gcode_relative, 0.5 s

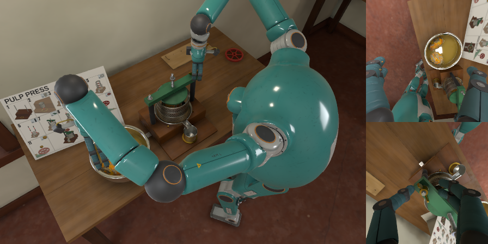R 365 -95 272, 0 1 -100, -39 92 1, 48, tips 0 -34 146, 12 31 146, -12 31 147. L 498 405 391, 0 0 -100, 71 -70 0, 126, tips 0 88 137, 12 -87 139, -12 -87 139. Base. Camera 108 682 1104, 21 -52 -83, -92 -40 2

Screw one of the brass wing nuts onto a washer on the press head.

T1 G91 G1 X10.5 Y-4.4 Z-4.7 A0.0 B0.0 C0.0 S47.1
